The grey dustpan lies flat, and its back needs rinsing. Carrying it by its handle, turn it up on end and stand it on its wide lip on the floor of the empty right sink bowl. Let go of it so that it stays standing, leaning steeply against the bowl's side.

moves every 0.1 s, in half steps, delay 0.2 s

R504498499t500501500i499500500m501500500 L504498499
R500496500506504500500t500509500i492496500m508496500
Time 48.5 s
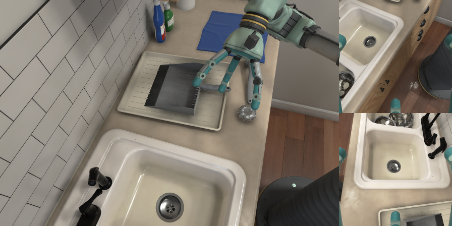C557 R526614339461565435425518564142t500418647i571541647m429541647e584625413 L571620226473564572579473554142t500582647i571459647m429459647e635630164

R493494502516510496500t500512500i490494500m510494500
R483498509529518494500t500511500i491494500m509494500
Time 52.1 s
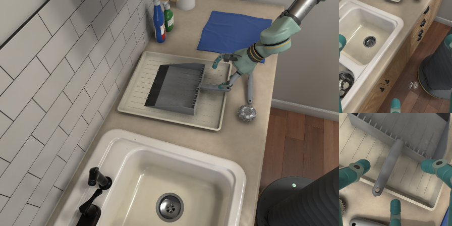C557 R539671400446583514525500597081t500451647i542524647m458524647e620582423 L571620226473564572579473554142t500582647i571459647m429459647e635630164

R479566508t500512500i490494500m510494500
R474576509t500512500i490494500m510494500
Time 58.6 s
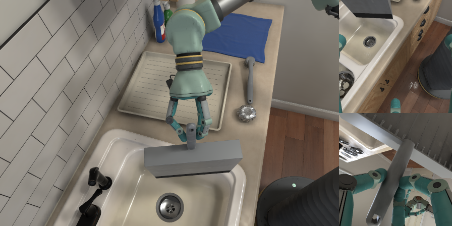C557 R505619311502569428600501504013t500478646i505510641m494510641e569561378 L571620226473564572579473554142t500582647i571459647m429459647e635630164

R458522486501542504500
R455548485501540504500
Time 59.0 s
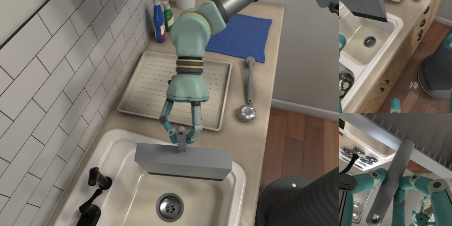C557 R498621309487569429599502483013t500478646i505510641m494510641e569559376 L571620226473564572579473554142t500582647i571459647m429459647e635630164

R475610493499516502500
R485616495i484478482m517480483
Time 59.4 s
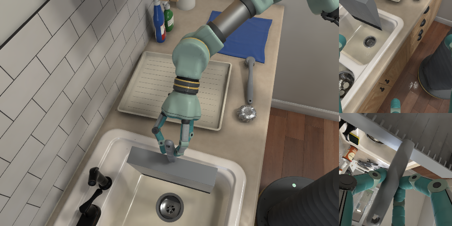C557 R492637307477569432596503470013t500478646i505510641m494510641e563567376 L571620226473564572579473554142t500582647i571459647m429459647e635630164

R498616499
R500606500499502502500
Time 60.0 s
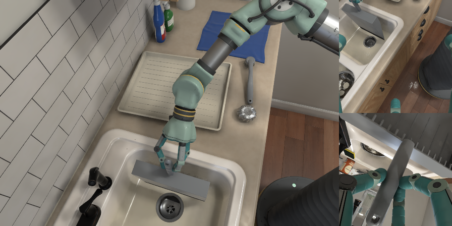C557 R490664307475569432595503468013t500478646i505510641m495510641e556584377 L571620226473564572579473554142t500582647i571459647m429459647e635630164

R513516527491500504500
R519508543484500506500
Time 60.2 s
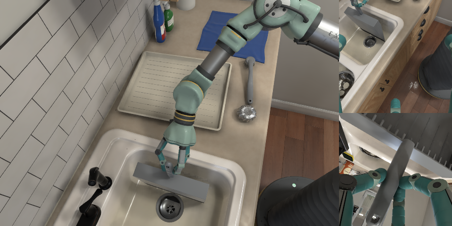C557 R490668307475569432595503468013t500478646i505510641m495510641e555587378 L571620226473564572579473554142t500582647i571459647m429459647e635630164

R525510557479500506500t500532481i484477482m519482482
R526514566475500507500
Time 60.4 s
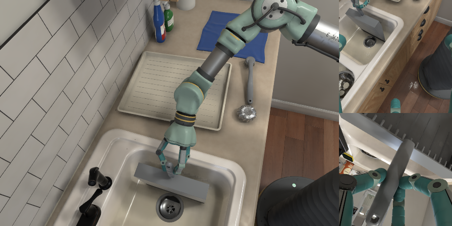C557 R491669309475567430595503468013t500478646i505510641m494510641e557589382 L571620226473564572579473554142t500582647i571459647m429459647e635630164

R529516571474500509500e542568577
R529520571474500509500e539566566
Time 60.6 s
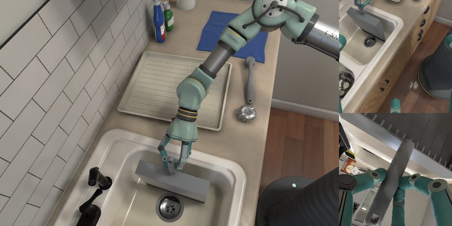C557 R492669313473562426595503468013t500478646i505510641m494510641e560594389 L571620226473564572579473554142t500582647i571459647m429459647e635630164

R528522569474500509500e538558555
R528524567474500509500e529554542
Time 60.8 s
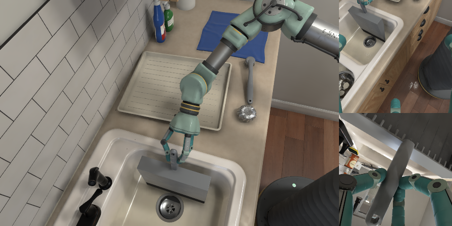C557 R494670319472556422595503468013t500478646i505510641m494510641e564599395 L571620226473564572579473554142t500582647i571459647m429459647e635630164

R527526564474498509500e521540527
R524524555479500508500e507524510
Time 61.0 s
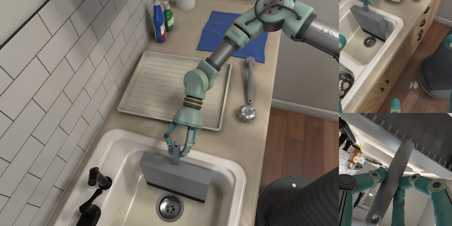C557 R496671324471550418595503468013t500478646i505510641m494510641e567604400 L571620226473564572579473554142t500582647i571459647m429459647e635630164

R519518541484500506500e496514499
R514510525e493502494
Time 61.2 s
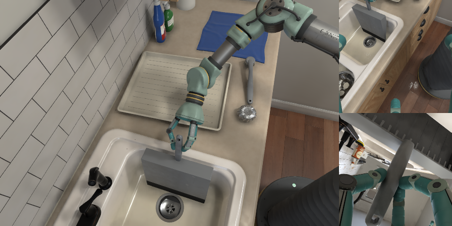C557 R498673329470543415595503468013t500478646i505510641m494510641e569606402 L571620226473564572579473554142t500582647i571459647m429459647e635630164

R507502512495500503500i485477483e493502494
R505498504
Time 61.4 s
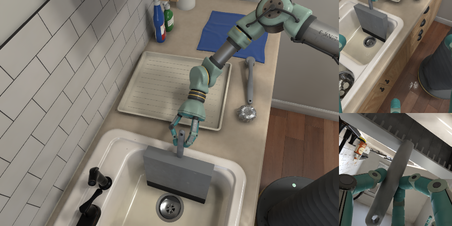C557 R499675333469539413595503467013t500478646i505510641m494510641e569607402 L571620226473564572579473554142t500582647i571459647m429459647e635630164

hold
hold
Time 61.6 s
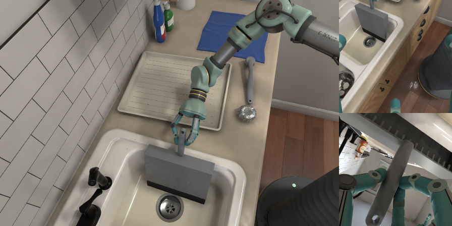C557 R499675333469537413594502467013t500478646i505510641m494510641e569607402 L571620226473564572579473554142t500582647i571459647m429459647e635630164

hold
R504494501504500499500t500517492i490489492m510490492
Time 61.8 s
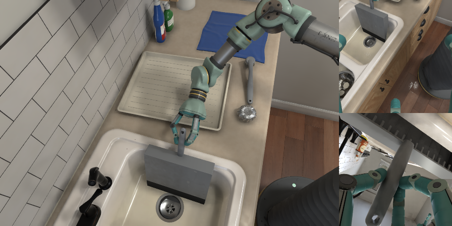C557 R499675333469537413594503467013t500478646i505510641m494510641e569607402 L571620226473564572579473554142t500582647i571459647m429459647e635630164

R504492501507500498500t500499500i499500500m501500500e491482489
R505490506507500498500t500498500i501501500m499501500e489476486
R507486510507500498500t500498500i502501500m498501500
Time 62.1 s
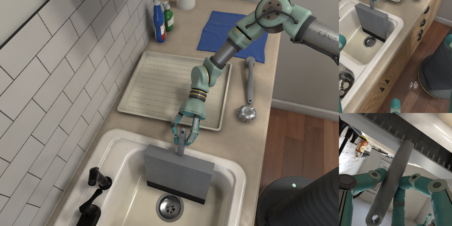C557 R499675334469538413594503467015t500477647i506510642m494510641e569606402 L571620226473564572579473554142t500582647i571459647m429459647e635630164

R513478527509500496500t500498500i503501500m497501500
R519468541514500496500t500493500i511504502m490504502
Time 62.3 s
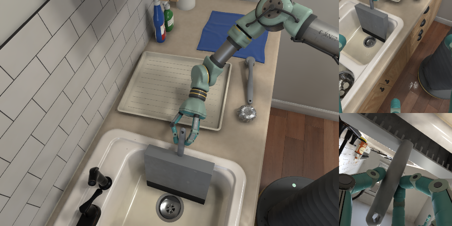C557 R499675334469540414594503467019t500475647i507511642m493511642e568604401 L571620226473564572579473554142t500582647i571459647m429459647e635630164

R525454555516500494500t500484500i523508504m478508504
R527442564519500493500t500478500i528511504m472511504
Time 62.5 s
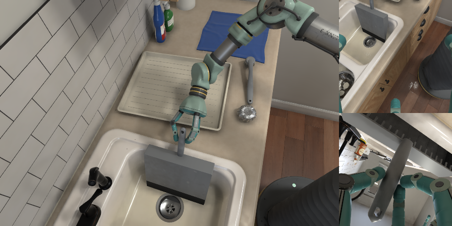C557 R500673337469543415594503467024t500472647i511512642m489512642e570601403 L571620226473564572579472554142t500582647i571459647m429459647e635630164

R529426571521500492500t500476500i529513503m470513503
R532410576523500492500t500475500i527514501m472514501
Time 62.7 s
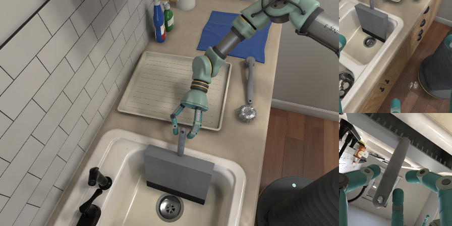C557 R502670342470547417594503467054t500459647i527518646m473518646e573597405 L571620226473564572579473554142t500582647i571459647m429459647e635630164

R532404576523500492500t500475500i526514500m474514500
R530410567521500494500t500477500i525514499m475514499
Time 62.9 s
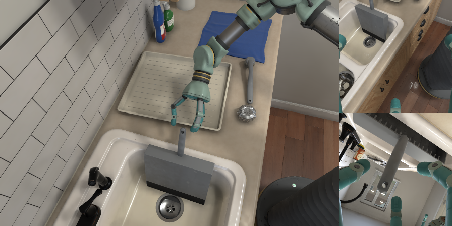C557 R504664348471553420594502467091t500443647i544527647m455527647e576589405 L571620226473564572579473554142t500582647i571459647m429459647e635630164

R523430550514500494500t500486500i518510499m482510499
R514456529t500492499i510505499
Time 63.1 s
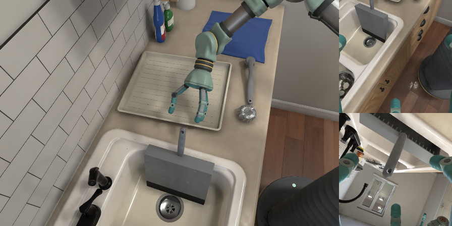C557 R506657354472558424594503467127t500427648i561536648m439536647e580580404 L571620226473564572579473554142t500582647i571459647m429459647e635630164

Rt500495499
Rt500497499
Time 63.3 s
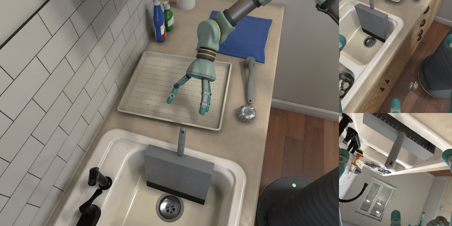C557 R507653357473561425594502467142t500420647i570541647m430541646e581576403 L571620226473564572579473554142t500582647i571459647m429459647e635630164

Rt500499500
Rt500501500
